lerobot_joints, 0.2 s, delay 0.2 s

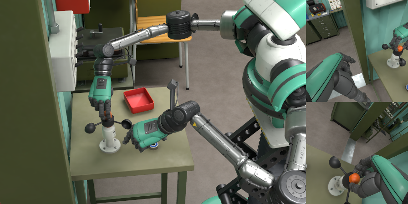R joints 82 34 -77 68 106 -66 -51, 587 -108 162, -1 -1 -100, 22 98 -1, 23, tips 17 27 124, 24 66 125, 6 66 125, -9 40 58, -21 41 52. L joints 58 64 -45 123 66 -68 61, 483 151 256, -1 -41 -91, -100 0 1, 72, tips 15 12 123, 15 -106 124, 6 -44 74, -10 -40 67, -21 -39 60. Torso joints 285. Base. Camera 588 1137 1176, -10 -78 -62, -99 14 0
{"right_j1.pos": 82.3, "right_j2.pos": 34.3, "right_j3.pos": -77.4, "right_j4.pos": 67.6, "right_j5.pos": 106.2, "right_j6.pos": -66.4, "right_j7.pos": -51.1, "right_grip.pos": 24, "right_thumb_x.pos": 17.3, "right_thumb_y.pos": 27.3, "right_thumb_z.pos": 124.0, "right_index_x.pos": 23.5, "right_index_y.pos": 66.0, "right_index_z.pos": 125.3, "right_middle_x.pos": 5.7, "right_middle_y.pos": 65.5, "right_middle_z.pos": 124.6, "right_ring_x.pos": -9.4, "right_ring_y.pos": 40.5, "right_ring_z.pos": 57.8, "right_little_x.pos": -21.4, "right_little_y.pos": 40.6, "right_little_z.pos": 51.6, "left_j1.pos": 58.1, "left_j2.pos": 64.0, "left_j3.pos": -45.2, "left_j4.pos": 123.2, "left_j5.pos": 66.4, "left_j6.pos": -67.7, "left_j7.pos": 61.2, "left_grip.pos": 75, "left_thumb_x.pos": 15.1, "left_thumb_y.pos": 12.3, "left_thumb_z.pos": 123.0, "left_index_x.pos": 15.4, "left_index_y.pos": -105.6, "left_index_z.pos": 123.7, "left_middle_x.pos": 6.3, "left_middle_y.pos": -43.8, "left_middle_z.pos": 74.4, "left_ring_x.pos": -9.9, "left_ring_y.pos": -39.8, "left_ring_z.pos": 66.7, "left_little_x.pos": -21.0, "left_little_y.pos": -38.9, "left_little_z.pos": 59.6, "t1.pos": 285.2, "forward.pos": 0.0, "left.pos": 0.0, "turn_left.pos": 0.0}

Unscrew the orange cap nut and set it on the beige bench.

{"right_j1.pos": 82.2, "right_j2.pos": 31.1, "right_j3.pos": -75.9, "right_j4.pos": 61.6, "right_j5.pos": 108.9, "right_j6.pos": -71.9, "right_j7.pos": -60.7, "right_grip.pos": 32, "right_thumb_x.pos": 16.3, "right_thumb_y.pos": 23.0, "right_thumb_z.pos": 124.2, "right_index_x.pos": 23.7, "right_index_y.pos": 71.0, "right_index_z.pos": 125.4, "right_middle_x.pos": 5.7, "right_middle_y.pos": 70.4, "right_middle_z.pos": 124.6, "right_ring_x.pos": -9.5, "right_ring_y.pos": 39.7, "right_ring_z.pos": 58.6, "right_little_x.pos": -21.4, "right_little_y.pos": 39.8, "right_little_z.pos": 52.3, "left_j1.pos": 58.1, "left_j2.pos": 64.0, "left_j3.pos": -45.2, "left_j4.pos": 123.1, "left_j5.pos": 66.5, "left_j6.pos": -67.7, "left_j7.pos": 61.1, "left_grip.pos": 75, "left_thumb_x.pos": 15.0, "left_thumb_y.pos": 11.9, "left_thumb_z.pos": 123.1, "left_index_x.pos": 15.4, "left_index_y.pos": -105.7, "left_index_z.pos": 124.0, "left_middle_x.pos": 6.2, "left_middle_y.pos": -43.7, "left_middle_z.pos": 74.3, "left_ring_x.pos": -10.1, "left_ring_y.pos": -39.8, "left_ring_z.pos": 66.3, "left_little_x.pos": -20.7, "left_little_y.pos": -38.9, "left_little_z.pos": 59.6, "t1.pos": 285.2, "forward.pos": 0.1, "left.pos": -0.1, "turn_left.pos": 0.0}
